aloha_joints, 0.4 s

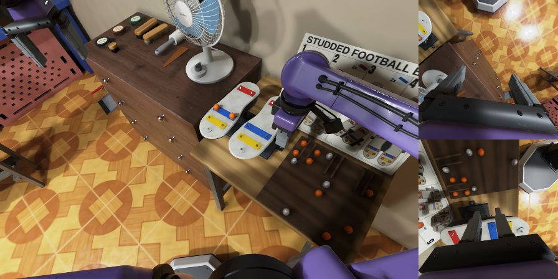R joints 132 88 40 116 -63 -98 12, 415 -409 191, 1 1 -100, -70 71 0, 31. L joints 140 -3 23 61 17 -97 51, 588 100 416, 0 0 -100, 0 100 0, 94. Torso joints 811. Base. Camera 111 -238 681, 56 5 -83, -10 -99 -13
[2.450, -0.056, 0.396, 1.071, 0.304, -1.689, 0.892, 1.00, 2.298, 1.544, 0.699, 2.022, -1.094, -1.708, 0.214, 0.33, 0.811, 0.000, 0.000, 0.000]

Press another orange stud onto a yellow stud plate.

[2.451, -0.056, 0.396, 1.071, 0.303, -1.688, 0.891, 1.00, 2.251, 1.975, 0.725, 2.065, -1.313, -1.833, 0.081, 0.33, 0.811, 0.000, 0.000, 0.000]
